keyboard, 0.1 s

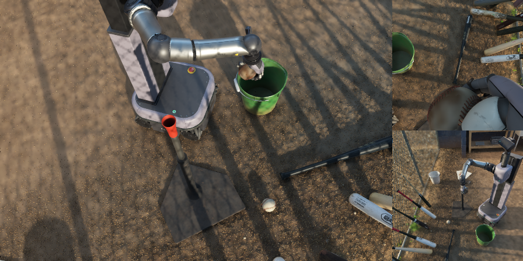R 76 1164 841, -50 82 27, 82 55 -17, 61, tips 13 2 105, 18 75 106, 4 77 105, -11 73 102. Camera 2029, -9 89 45, 99 10 0

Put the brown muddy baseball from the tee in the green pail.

> d10 f9 w20 k1 j1 x15
